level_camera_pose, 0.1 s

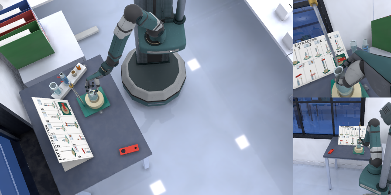R -364 1811 672, -10 55 -83, -99 0 12, 14, tips 14 27 124, 15 67 125, 7 45 62. Base. Camera 1959, -1 94 33, 100 1 0
R409953418490555417401500512014t500500500i500500500m500500500 B500500500

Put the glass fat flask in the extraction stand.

R409953418490555417401500512000t502523493i504477492
